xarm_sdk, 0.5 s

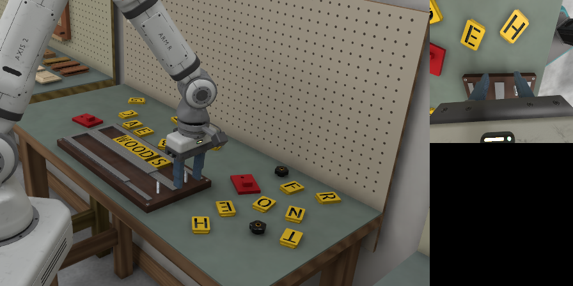R 274 -348 75, 5 6 -100, -78 62 0, 48. Base. Camera -721 -470 651, 90 6 -43, 9 -99 6
arm.set_servo_cartesian([274.1, -348.2, 75.2, -179.8, 4.7, -128.5])
arm.set_gripper_position(369)
base.move(0.0, 0.0, 0.0)

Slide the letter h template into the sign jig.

arm.set_servo_cartesian([200.5, -389.0, 44.9, -179.5, 0.3, -169.3])
base.move(0.3, 0.0, 0.0)
